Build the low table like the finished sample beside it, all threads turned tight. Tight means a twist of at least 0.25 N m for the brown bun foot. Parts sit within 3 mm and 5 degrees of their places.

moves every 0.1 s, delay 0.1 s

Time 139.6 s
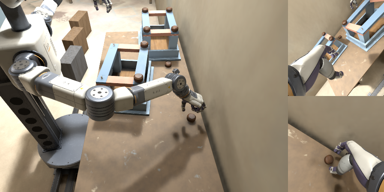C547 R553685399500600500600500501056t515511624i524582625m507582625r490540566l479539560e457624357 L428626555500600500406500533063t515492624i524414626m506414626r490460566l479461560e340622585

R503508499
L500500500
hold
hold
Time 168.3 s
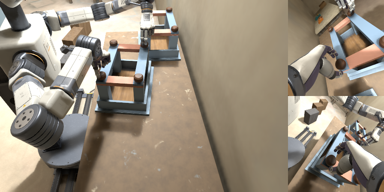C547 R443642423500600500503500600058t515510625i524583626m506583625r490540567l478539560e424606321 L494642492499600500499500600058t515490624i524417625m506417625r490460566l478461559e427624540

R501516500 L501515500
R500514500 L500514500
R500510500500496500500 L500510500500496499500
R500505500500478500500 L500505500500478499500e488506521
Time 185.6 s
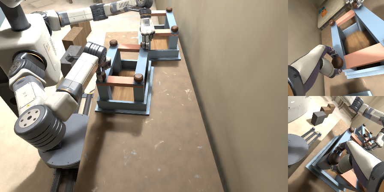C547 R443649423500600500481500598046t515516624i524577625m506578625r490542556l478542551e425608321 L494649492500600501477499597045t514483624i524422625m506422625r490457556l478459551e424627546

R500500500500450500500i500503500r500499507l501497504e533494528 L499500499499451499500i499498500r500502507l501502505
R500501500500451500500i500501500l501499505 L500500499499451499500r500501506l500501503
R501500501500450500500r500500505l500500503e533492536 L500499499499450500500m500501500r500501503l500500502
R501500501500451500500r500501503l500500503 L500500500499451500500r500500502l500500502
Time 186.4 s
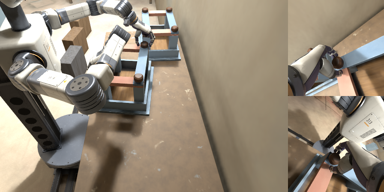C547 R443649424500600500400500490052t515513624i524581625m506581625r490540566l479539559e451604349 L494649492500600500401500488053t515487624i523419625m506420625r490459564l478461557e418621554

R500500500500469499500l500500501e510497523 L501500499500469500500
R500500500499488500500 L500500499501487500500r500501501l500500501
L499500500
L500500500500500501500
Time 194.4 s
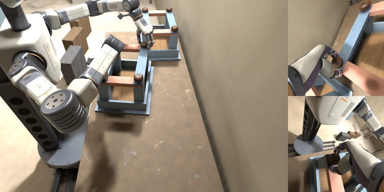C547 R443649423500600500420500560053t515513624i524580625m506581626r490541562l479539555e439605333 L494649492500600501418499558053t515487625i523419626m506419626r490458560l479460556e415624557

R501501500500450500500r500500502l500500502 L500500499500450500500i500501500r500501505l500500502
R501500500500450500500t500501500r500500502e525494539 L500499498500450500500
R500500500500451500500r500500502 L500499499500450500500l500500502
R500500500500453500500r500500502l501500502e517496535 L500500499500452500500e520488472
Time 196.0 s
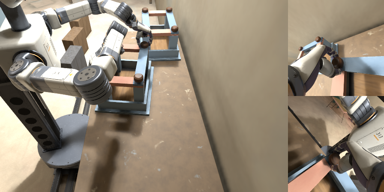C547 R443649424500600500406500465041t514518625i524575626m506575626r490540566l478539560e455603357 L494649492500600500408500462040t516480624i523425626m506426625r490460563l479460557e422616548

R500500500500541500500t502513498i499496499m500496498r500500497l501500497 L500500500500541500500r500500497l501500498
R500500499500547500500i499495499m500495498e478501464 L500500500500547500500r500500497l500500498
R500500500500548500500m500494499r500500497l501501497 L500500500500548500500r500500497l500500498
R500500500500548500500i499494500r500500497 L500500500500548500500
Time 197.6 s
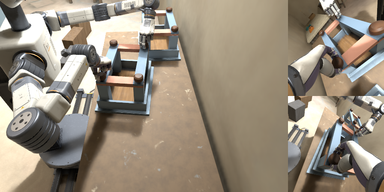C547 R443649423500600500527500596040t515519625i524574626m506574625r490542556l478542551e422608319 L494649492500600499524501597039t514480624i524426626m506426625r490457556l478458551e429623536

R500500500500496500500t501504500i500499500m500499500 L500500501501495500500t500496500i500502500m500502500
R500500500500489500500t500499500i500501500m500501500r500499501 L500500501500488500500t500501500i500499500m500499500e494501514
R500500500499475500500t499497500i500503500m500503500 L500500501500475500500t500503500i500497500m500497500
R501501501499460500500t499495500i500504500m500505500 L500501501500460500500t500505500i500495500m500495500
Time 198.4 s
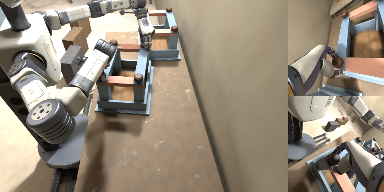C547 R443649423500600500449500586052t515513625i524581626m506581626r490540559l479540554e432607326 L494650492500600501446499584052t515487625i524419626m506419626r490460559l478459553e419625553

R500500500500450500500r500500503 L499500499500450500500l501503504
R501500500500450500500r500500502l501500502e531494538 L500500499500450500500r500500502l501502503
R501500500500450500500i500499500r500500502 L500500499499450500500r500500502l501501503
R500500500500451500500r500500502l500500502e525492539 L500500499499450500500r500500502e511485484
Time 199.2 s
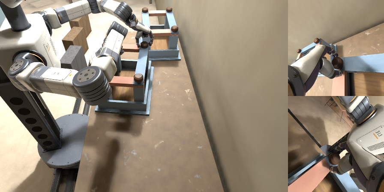C547 R443649424500600500409500460052t515513625i524580626m506580626r490540566l478539559e455603357 L494649491500600500409500458053t515487625i524419626m506419626r490460566l479461559e422615549

R500500500 L499500500500497500500
hold
L500501500
hold
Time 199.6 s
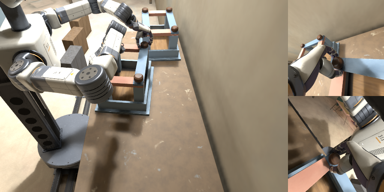C547 R443649424500600500411500455052t515513625i524580626m506580626r490540566l478539559e456603359 L494649492501600500412501453053t515487625i524419626m506419626r490460566l479461559e423615547

hold
Rt500510500i500490500m501490500 Lt500491500i500509500m500510500
R500500499t500512500i500488500m501488500 L500500499500501501500t500488500i500512500m500512500
R500500499500502500500t500508500i500496500m500493500 L500500499500502501500t500496500i500505500m500505500
R501500500500504500500t500502499i500499499m500500499r500500499 L500500500500504500500t500496499i500501499m500501499r500500499
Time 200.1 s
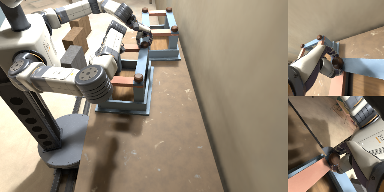C547 R443649424500600500410500456040t515519625i524574626m507574626r490540566l478539559e456603359 L494650492500600500412500453041t515481625i524425626m506426626r490460566l479461559e423615547

R501501500500510500500t501507498i499497498m500499498r500500497l501501498 L500500500500510500500t501491498i499503499m500503498r500500497l501499498
R501501500500517500500t502506499m500498498e494498488 L500500500500517500500t501488498i499505499m500505498
R500500500500530500500m500497499r500500497l501501497 L500500500500530500500r500500497l501500497
R500499500500542500500t502506499m500496499r500500497 L500500500500542500500t500488498i500507499m500506499r500500497l500500497e483507523
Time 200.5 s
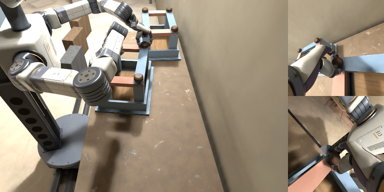C547 R443650424500600500405500469040t514520624i524575625m507575625r490540564l479540558e454603356 L494650492500600500406500467039t515480624i523425625m506426625r490460564l479461558e421615550

R500500499500547500500t502507499i499495500r500500497l500500498 L500500500499547500500t500489498
R500500499500547500500t501508499m499496499r500500497l500500498e475503463 L500500500499547500500r500500497l500500498
R500500499500547500500t502510498i499492499m499494499r500500497l500500498 L500500500500548500500r500500497l500499498
R500500499501548500500l500501498 L500500500500548499500
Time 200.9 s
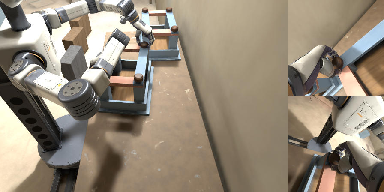C547 R443650423500600499406500534040t515520624i524575625m506575625r490540561l479540555e446604342 L494650492499600500405499531039t515480624i524426625m506426625r490460561l479461555e415620558

R500500499501548500500m500494499r500501497l500501498e466503465 L500500500500548499500m500506498r500499497l500499498
R500500499500548500500l500501498 L500500500500548500500
R500500500500547500500 L500500500500549500500
R500500500500547500500 L500500500500548500500t500489498r500499499l500499499
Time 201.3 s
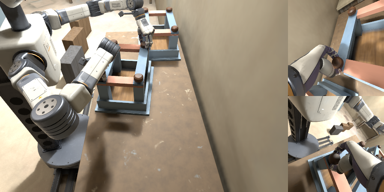C547 R443650423500600499451500587039t515520624i524574625m506574625r490541557l478541552e432606327 L494650492500600500448500585039t515480624i524426625m506426625r490459558l479460553e418624555

R499500499500547500500t501511498r499501499l500501499 L500500500500548500500
R499500500500545500500 L500500500500545499500
R500499500500530500500 L500499500500530499500r499499499l500499499
Rt500509499i500494499m500496499r500502499
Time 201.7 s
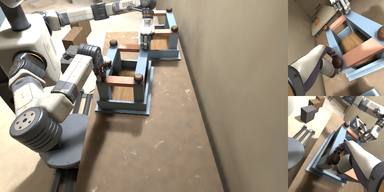C547 R443650423500600500517500599039t515519624i524574625m506573625r490542556l478542551e423608320 L494650492500600499514501599039t515480624i524426625m506427625r490458557l478459552e428623539

R500500500500502500500t501508499i500495499m500497499
Rr500501500
R499500500500499500500t500507499i499497499 Lt500491498i499505499m500504499r500499500
R500500500500495500500t500502500i500499500m500499500 L499500501500495500500t500496500i500502500m500502500e497499508
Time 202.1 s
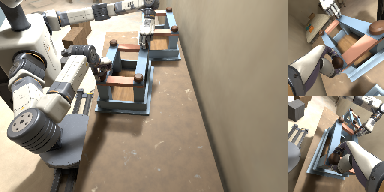C547 R443650423500600500527500596039t515519624i524574625m506573625r490543556l478542551e422608319 L494650491500600500524500597039t515480624i524426625m506427625r490458556l478458551e429622536

R500500500500488500500t500499500i500501500m500501500 L499500501500488500500t500501500i500499500m500499500r500501500e493500516
R500500500500474500500t500497500i500503500m500503500e507496506 L500500501500474500500t501503500i500497500m500497500r500501500
R499500500499460500500t500495500i500504500m500505500 L500500501500460500500t501505500i500495500m500495500
R500499500500454500500t500495500i500505500m500506500r500500503l500500502 L499500501500453500500t501505500i500494500m500494500r500501502l500501501
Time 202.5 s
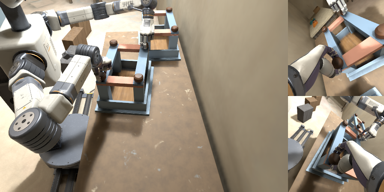C547 R443650423500600500507500600043t515518624i524576625m506575625r490543556l478542551e423608320 L494650492500600500505500600042t514482624i524425626m506425625r490458556l478458551e426623542

R500500501500452500500r500500504l501498505 L499500500500451500500i500496500m500496500r500501506l501503503
R501500500500450500500i500502500m500502500r500499503l501497506e533493528 L500500499500450500500t500502500r500500505l501502506
R501500500500450500500r500498506l500498503 L500500499499450500500r500501504l501501504
R501500500501450500500r500499504l500500502e532493534 L500500499499450500500r500500502l500500502
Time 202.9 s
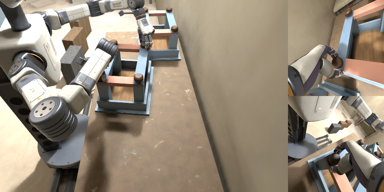C547 R443650423500600499441500581052t515513624i524581625m506581625r490543560l479540555e435606329 L494650492500600501439499579052t515487624i524419626m506420626r490459561l478460554e417623556

R500501501500450500500l500500502 L500500499499451500500r500500502l500500502
R500501501500450500500r500500502 L500499499500450499500r500500502
R500500501500450500500e526495540 L500500500500449500500r500500502
R501500500500451500500l501500501 L500500499500450500500i500501500r500500502l500500502
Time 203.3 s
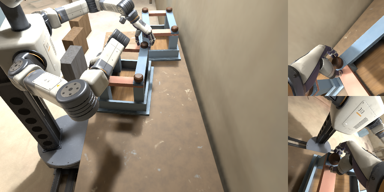C547 R443650423500600500402500520052t515513624i524581625m506581625r490541564l478540558e448604345 L494650492500600500402500518053t515487624i524419626m506419626r490459563l478460557e415617557

R500500500500452499500r500499501e518496537 L500499499500451500500r500500502
R500500500500467500500 L500500500500466500500
R500500500499487500500r500499501l500499501 L501500500501486500500l501500501
L500500500
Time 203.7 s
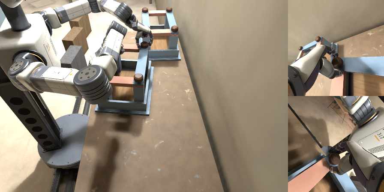C547 R443649424500600500410500457052t515513624i524581625m506581625r490540565l479540559e455602358 L494650491501600499411500455052t515487624i524420626m506419626r490459565l478460559e422613548

hold
hold
hold
Rt500510500i500490500m500491500 Lt500490500i500510500m500510500
R500500500500501500500t500512500i500488500m500488500 Lt500497500i500502500m500502500
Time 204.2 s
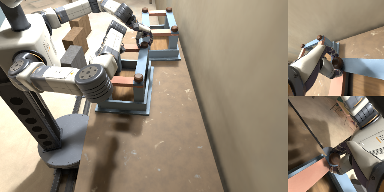C547 R443650424500600499411500455052t515513624i524580625m506580625r490540566l478539560e456602359 L494649491500600500412500453052t515487624i524420626m506420626r490459566l479460560e423613547

R500500500500502500500t500501500i500498500m500498500 L500500500499502500500t500492499i500503499m500504499r500500499l500500499
R501500500501504500500t500502499i499500499m500500499r500501499l500501499 L500500500499504500500t500500499i500502500m500501500r500501500l500501500
R501500500501510500500t501507498i499499499m500499498r500500497l501500497 L500501501500510500500t500496499i500505499m500505499l500500499
R500500500500518500500t501510498i499496499m500496498e494499487 L501500501500518500500t500492499i499507499m500506499r500500497l500500498e491500512
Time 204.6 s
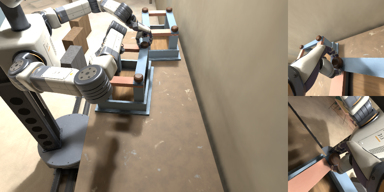C547 R443650424500600500409500460042t515519624i524576625m506576625r490540565l478539559e455603358 L494649491500600500410500457042t515482624i524425625m506425625r490460565l479461559e423613547

R500500500500530500500t501508499m500496499r500500497l501501497 L500500500500530501500t501488499m500506499r500500497l501500497
R500500499500541500500t502509499i499493499m500494499r500500497l501501497e483501469 L499500500500541500500m500504499r500500497l501499497
R500500499500547500500r500500497 L499500500500547500500i500506499r500500497
R500500499500548500500t502509499r500500497l500500498 L500500500500549500500t500489498l501500498
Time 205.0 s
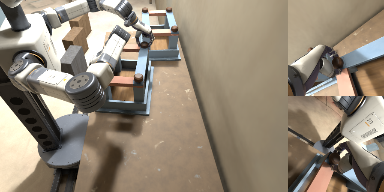C547 R443650423500600500400500508039t514521624i524575625m506575625r490540562l479540555e451603349 L494650492500600500400500504039t516480624i524426625m506427625r490460563l479460556e418615555

R500500499500548500500t502510499r500500497l500500498e471503462 L500500500499549500500t499490498r500500497l500500498
R500500499500548500500 L500500500499548500500i499507499r500500497l500500498
R500500499501548500500r500501498l500501498 L500500500500548500500
R500500499501548500500e466505468 L500500500500548499500m500506498r500499497l500499498
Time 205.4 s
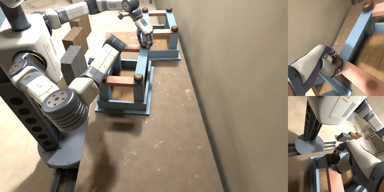C547 R443650423500600499430501571039t514521624i524575625m506574625r490540559l479540553e439605334 L494650492499600500427499569039t515480624i524426625m506426625r490460559l479460554e415621558

R500501500500548500500 L500500500500548499500
R499501500500548500500r499501499l500501499 L500500500500548500500t500492499m500505499l500499498
R499500500500546500500 L500500500500547500500t500494499i500505499m500504499r500499499
R499500500500544500500 L500500500500545500500r500498499l500499499
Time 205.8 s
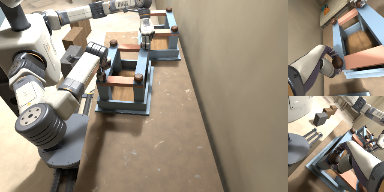C547 R443650423500600499494501600039t515521624i524575625m506574625r490541557l478541552e426607322 L494650492500600500489500599039t515480624i524426625m506426625r490459557l478459552e422624548

R500500500501529500500r500501499 L500500501500529500500m500503499
L500500501500512500500t501492499i499505500m500504499
R500500501 L500500501t501490499i499505500r499499500
Lt501489498i499506499m500504499
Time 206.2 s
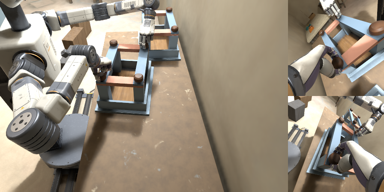C547 R443650423500600500527500596039t514520624i524575625m506574625r490542556l478542551e422608319 L494650492500600499524501597039t515481624i524426625m506427625r490457556l478458551e429622536

Rt502509499i500496500m500497500r500501499 Lt501491499i500505499
R500500500500495500500t501503500i500499500m500499500r500501500 L500500501500495500500t500497500i500502500m500501500r501500500e497499508
R500500500500488500500t500499500i500501500m500501500r500499500 L500500501500488500500t500501500i500499500m500499500e492500516
R500501501500474500500t499497500i500503500m500503500r500499500e507497505 L500500501500474500500t500503500i500497500m500497500
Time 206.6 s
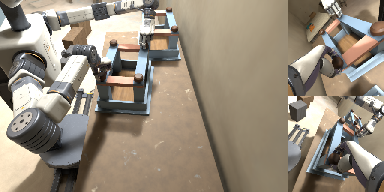C547 R443650423500600500522500598040t515520625i524575625m506574625r490543556l478542551e422608319 L494650492500600500519500598040t514481624i524426626m506426625r490457556l478458551e429622537

R500501501500461500500t499495500i500505500m500505500 L500501501500460500500t501505500i500495500m500495500
R500500500500454500500 L499501501500453500500t501506500i500494500m500494500r499501502l500500502
R500500500500451500500t500496500i500502500r500500502l500499501 L499500500500451500500t501504500i500496500r499502506l500502505
R501500500500451500500m500501500r500499504e532492527 L500499499500451499500t500501500m500498500r499501505l500502503
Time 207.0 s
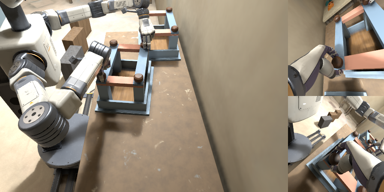C547 R443650423500600500465500594049t514515625i524580625m506579625r490542556l478542551e428607323 L494650492499600501462499593051t515486624i524420626m506420625r490458557l478458552e421624551

R501500500500452500500m500501500l500498505 L500499499499452499500r500501503l501502505
R501500501500453500500r500499506l501499503e532493534 L499499499499453500500r500500502l500500503
R500500501500453500500l501498504 L500500499499453500500r500500502
R500501500500452500500r500500504l501499503e528494538 L501500500500452500500r500500502l500500502
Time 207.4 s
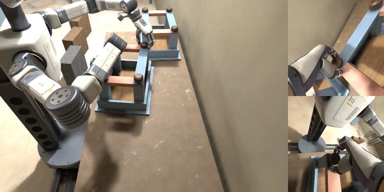C547 R443650423500600500412500548051t515514625i524580625m506580625r490540562l478540555e441604336 L494650492500600500411499546052t515487624i524419625m506419625r490459562l478460557e414620559

R500501500500452500500r500500502 L500500499500451500500r500500502
R501500500500451500500r500500502l500500502e522495538 L500500499500450500500r500500502e517484478
R501500500500451500500 L501500499500450500500l501500501
R500500501500463500500l500500502 L501499499500463500500r500501501
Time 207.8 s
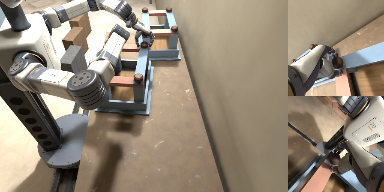C547 R443650423500600500403500478051t515513624i524580625m506580625r490540565l479539558e452602352 L494650492500600500403500475052t515487624i524419625m506419625r490459565l478460559e418613553

R500500501500484500500r500500501 L500500500500483500500r500501501l501501501
hold
hold
Rt500501500i500499500m500499500 Lt500499500i500501500m500501500
